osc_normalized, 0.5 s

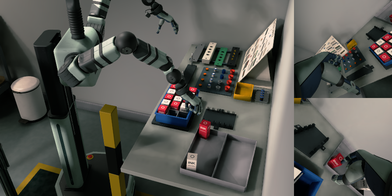R 611 -182 127, 0 1 -100, 91 -40 0, 26, tips 12 12 105, 13 66 105, 6 36 62, -9 34 55. L 468 228 345, 0 0 -100, -100 0 0, 81, tips 13 10 103, 18 -89 104, 3 -89 105, -11 -90 102. Base. Camera 543 -1395 1076, -10 81 -58, 99 10 -3

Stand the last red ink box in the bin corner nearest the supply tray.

[0.302, -0.165, -0.103, -0.001, 0.007, -0.065, 0.33, 0.000, 0.000, 0.000, 0.000, 0.000, 0.000, 0.000, 0.000, 0.000, 0.000, 0.000, 0.000, 0.002, -0.001, -0.001, 0.000, 0.000, 0.000, -1.00, 0.000, 0.000, 0.000, 0.000, 0.000, 0.000, 0.000, 0.000, 0.000, 0.000, 0.000, 0.000, 0.000, 0.000, 0.000]
